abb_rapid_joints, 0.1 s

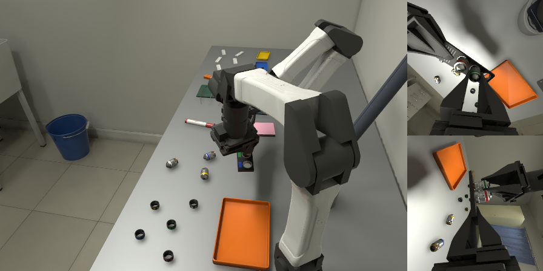R joints 21 -30 164 -22 37 66, 221 -68 137, 24 94 -22, -5 24 97, 7. L joints 54 0 99 68 84 92, 201 0 156, 5 -24 -97, -59 77 -22, 23. Camera 153 681 687, 19 -79 -59, -98 -22 -3
T_ROB_R: MoveAbsJ [20.5,-30.2,164.1,-22.3,36.8,66.4], vmax, fine, tool0;
T_ROB_R: g_MoveTo 7.4;
T_ROB_L: MoveAbsJ [54.2,0.0,99.3,67.9,84.2,91.7], vmax, fine, tool0;
T_ROB_L: g_MoveTo 22.9;

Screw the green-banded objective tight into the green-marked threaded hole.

T_ROB_R: MoveAbsJ [20.5,-30.2,164.1,-22.3,37.0,66.5], vmax, fine, tool0;
T_ROB_R: g_MoveTo 0.0;
T_ROB_L: MoveAbsJ [54.7,3.9,94.4,69.1,84.3,68.2], vmax, fine, tool0;
T_ROB_L: g_MoveTo 17.9;
